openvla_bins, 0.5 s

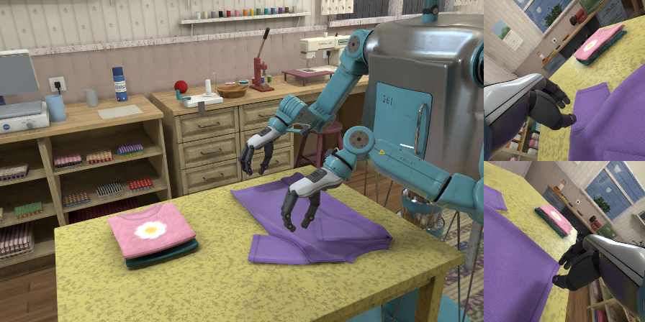R 41 29 1169, -14 95 29, -90 0 -44, 24, tips 15 27 124, 21 66 125, 4 67 125. L 127 141 871, -16 94 28, 89 2 45, 24, tips 15 -28 124, 21 -66 125, 4 -66 125. Base. Camera 547, -5 -92 -38

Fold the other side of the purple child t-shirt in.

104 139 120 142 140 100 64 128 128 128 128 128 128 128 128 128 83 137 131 142 139 99 63 128 128 128 128 128 128 128 128 128 128 128 128
